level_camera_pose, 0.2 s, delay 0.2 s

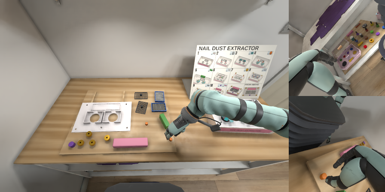R 118 457 175, 0 100 0, -92 0 -38, 13, tips 13 21 104, 13 57 106, 5 36 63. L -331 843 -103, 0 100 0, 0 0 -100, 81, tips 13 10 103, 18 -89 104, 3 -89 105. Base. Head 0 38. Camera 1312, 0 75 66, 100 0 0
R530614294500600500408500462013t500500500i500500500m500500500 L417711224500600500500500400081t500500500i500500500m500500500 B500500500 E500500

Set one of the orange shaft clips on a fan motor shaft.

R530616294500600500408500462012i499500500
